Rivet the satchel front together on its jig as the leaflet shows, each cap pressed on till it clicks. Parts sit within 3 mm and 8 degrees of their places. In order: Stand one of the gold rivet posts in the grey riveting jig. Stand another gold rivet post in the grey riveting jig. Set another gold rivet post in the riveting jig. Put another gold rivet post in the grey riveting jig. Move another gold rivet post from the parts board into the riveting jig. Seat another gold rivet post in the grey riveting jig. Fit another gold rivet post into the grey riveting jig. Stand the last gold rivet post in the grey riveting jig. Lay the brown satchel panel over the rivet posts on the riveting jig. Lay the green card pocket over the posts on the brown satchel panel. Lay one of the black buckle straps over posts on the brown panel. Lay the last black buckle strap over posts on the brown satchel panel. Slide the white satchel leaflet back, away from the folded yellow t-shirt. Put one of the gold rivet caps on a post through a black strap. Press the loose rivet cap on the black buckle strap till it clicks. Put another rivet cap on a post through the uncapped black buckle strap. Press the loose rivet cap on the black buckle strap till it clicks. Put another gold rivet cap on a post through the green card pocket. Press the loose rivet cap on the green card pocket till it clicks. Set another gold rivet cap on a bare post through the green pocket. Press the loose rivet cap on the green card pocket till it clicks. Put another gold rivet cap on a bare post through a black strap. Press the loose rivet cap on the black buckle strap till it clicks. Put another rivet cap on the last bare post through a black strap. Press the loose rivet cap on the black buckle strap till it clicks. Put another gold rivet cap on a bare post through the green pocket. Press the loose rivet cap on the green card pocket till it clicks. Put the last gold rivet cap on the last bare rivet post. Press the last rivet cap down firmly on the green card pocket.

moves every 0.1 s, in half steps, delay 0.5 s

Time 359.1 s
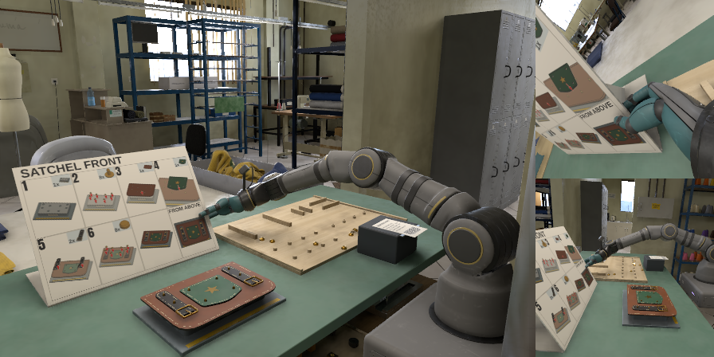C513 R457591511426513434447550569000t513532603i518543604m504543605e561552470

hold
Rt501508497i499496498m500496498
Rt500501500i500500499m500499500
Rt500499500i500501500m500501500
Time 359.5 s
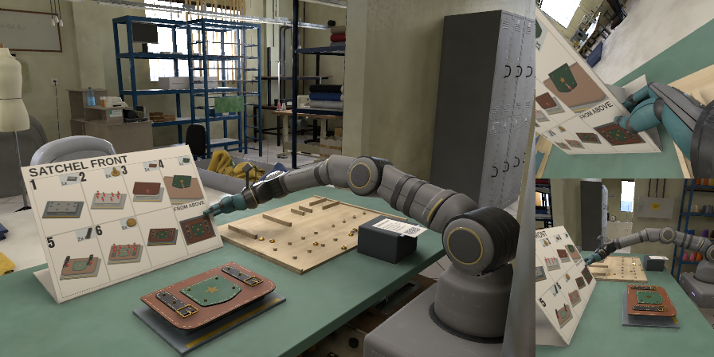C513 R459591514427512433446550568000t513532603i518543605m504543605e560556471

Rt500499500i500502500m500502500
Rt500499499i500502500m500503499
Rt500498500i500503500m500503500
Rt500491500i500510500m500511500
Rt500486501i500515501m500514500
Rt500490501i500513501m500513500
hold
